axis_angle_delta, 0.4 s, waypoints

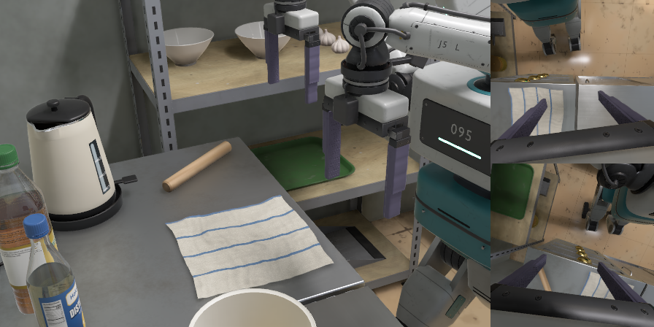R 307 -316 190, 0 0 -100, 0 100 0, 128. L 437 60 171, 0 0 -100, 0 100 0, 128. Base. Camera 967 662 651, -42 -77 -48, -86 51 -5

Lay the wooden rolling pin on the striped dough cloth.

base: 1.2 0.0 0.2
